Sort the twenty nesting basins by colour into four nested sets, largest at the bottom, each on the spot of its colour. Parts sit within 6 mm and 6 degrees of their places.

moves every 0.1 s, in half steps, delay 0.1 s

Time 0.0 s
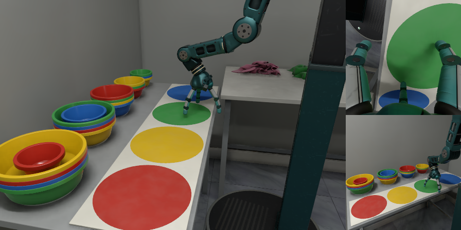C524 R529616535500600500410500544148t500416653i573542653m427542653e567531516

hold
R500500500500490500500
R500500500500476500500
R500500500500466500500
R500498500500464500500
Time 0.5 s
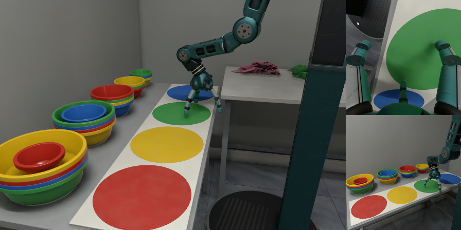C524 R528616535500600500404500529148t500416653i573542653m427542653e566531515

R500496500500464500500
R500496500500464500500
R500494500500464500500
R500490500500464500500
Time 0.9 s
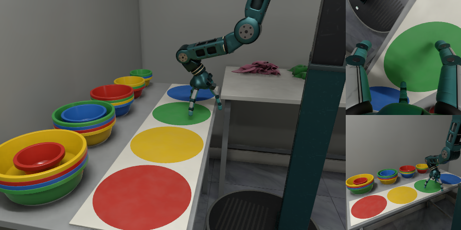C524 R529615535500600500400500501148t500416653i573542653m427542653e568531513

R498484500502466500500
R498482500502466500500
R498478502500464500500
R496472502500464500500
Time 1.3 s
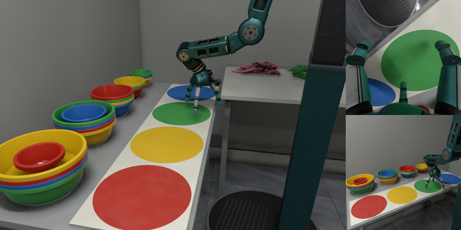C524 R528610535500600500403500474148t500416653i573542653m427542653e571532511

R494468502500466500500
R492464504500464500500
R490460506500464500500
R488456506500464500500
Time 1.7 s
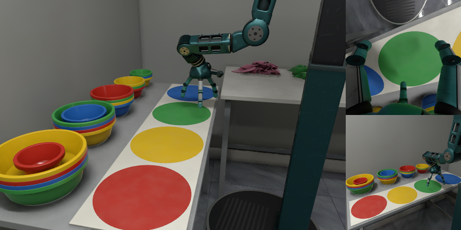C524 R526602536500600500414500449148t500416653i573542653m427542653e574533510

R484452506500464500500
R482448509502466500500
R482444511502466500500
R480444511500464500500
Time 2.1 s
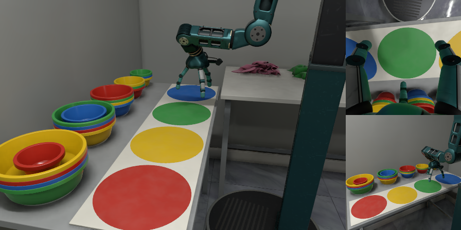C524 R523591538500600500431500428148t500416653i573542653m427542653e575533509

R476444511500464500500
R476442511500464500500
R476444513500464500500
R476446513500464500500
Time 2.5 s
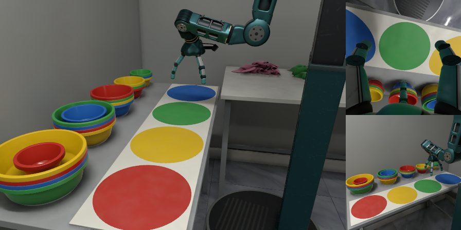C524 R518578540500600500453500412148t500416653i573542653m427542653e573532510

R476450513500464500500
R478454511500466500500
R480460509500466500500
R482468509500464500500
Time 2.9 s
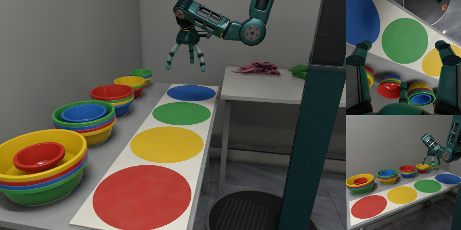C524 R513568543500600500479500402148t500416653i573542653m427542653e569532510

R486476506500464500500
R492484504500464502500
R496492502500474502500
hold
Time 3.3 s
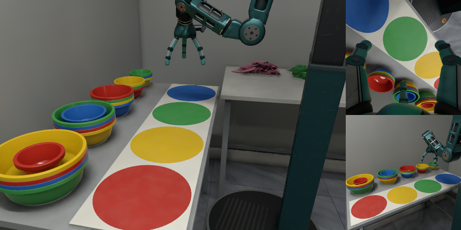C524 R511564544500600500504500400148t500416653i573542653m427542653e570532511

R500500500500498500500
R500500500
hold
B499500504
B497500516
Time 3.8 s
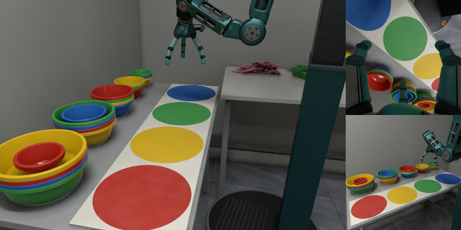C524 R511564544500600500505500400148t500416653i573542653m427542653e570532510

B493500532
B490500546
R502498496 B488499558
R502498496 B487499566
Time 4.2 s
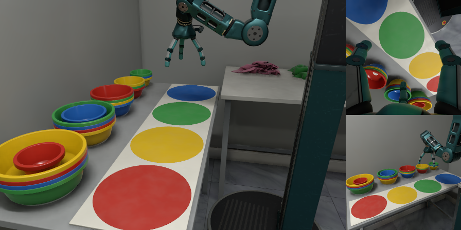C524 R509564533500600500515500401148t500416653i573542653m427542653e573532505

B486499568
B485499568
B486499565
B488499558
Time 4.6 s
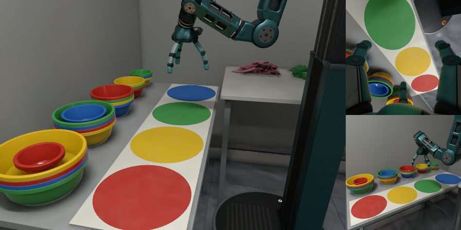C524 R510564510500600500536500407148t500416653i573542653m427542653e578532496

R500500500 B490499547
B492500534
B496500519
B502500509
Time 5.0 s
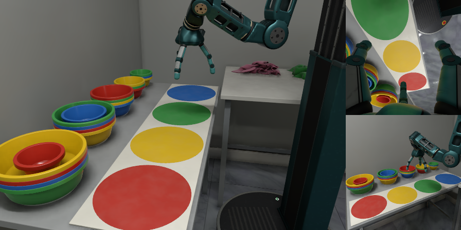C524 R513564496500600500548500412148t500416653i573542653m427542653e581532492

R498500504 B514500512
B529500525
R492504498 B543501539
B551502547
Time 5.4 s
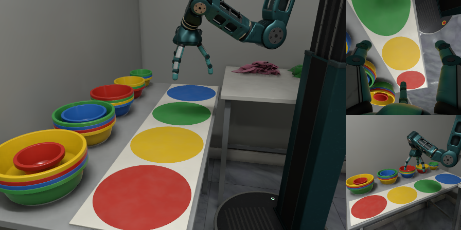C524 R506563491499600500552500415148t500416653i573542653m427542653e570532489

B553502549
B548502544
B538501535
B524501521
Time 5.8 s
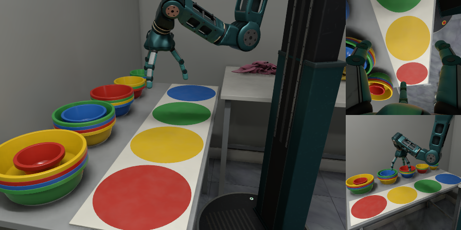C524 R485564475501600500563499422148t500416653i573542653m427542653e554532484

B510500506
R508496506 B504500489
B506500471
B512500457
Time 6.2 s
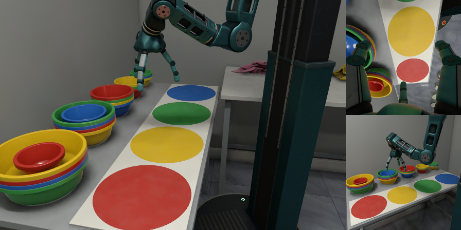C524 R480564472500600500564500423148t500416653i573542653m427542653e547532482

R492502500 B517499445
B519499436
B520499432
B521499433
